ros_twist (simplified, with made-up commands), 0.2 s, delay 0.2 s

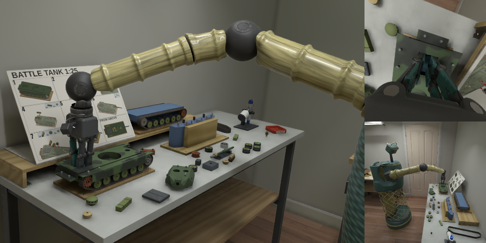R 917 67 80, 0 0 -100, 100 -7 0, 13. Camera 119 772 512, 52 -81 -26, -83 -55 7

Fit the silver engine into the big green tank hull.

twist: {linear: {x: 0.001, y: -0.001, z: 0.010}, angular: {x: 0.00, y: 0.00, z: 0.00}}
gripper: {position: 0.028}
